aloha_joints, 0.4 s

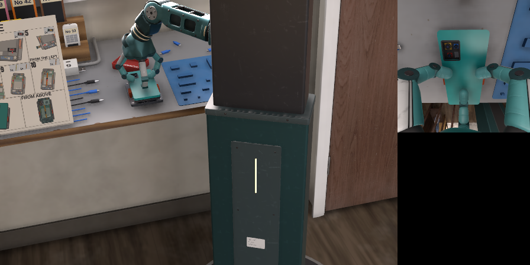R joints -72 10 86 13 -58 160, 196 411 35, 0 0 -100, -3 -100 0, 46, tips 0 -31 136, 27 16 136, -27 15 136. Torso joints 821. Base. Camera -1395 -237 979, 80 24 -55, 26 -96 -5
[-1.249, 0.177, 1.494, 0.220, -1.005, 2.795, 0.31, 0.000, -0.031, 0.136, 0.027, 0.016, 0.136, -0.027, 0.015, 0.136, 0.821, 0.000, 0.000, 0.000]

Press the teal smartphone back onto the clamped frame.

[-1.249, 0.187, 1.426, 0.229, -0.950, 2.780, 0.31, 0.000, -0.032, 0.136, 0.027, 0.016, 0.136, -0.027, 0.016, 0.136, 0.821, 0.000, 0.000, 0.000]
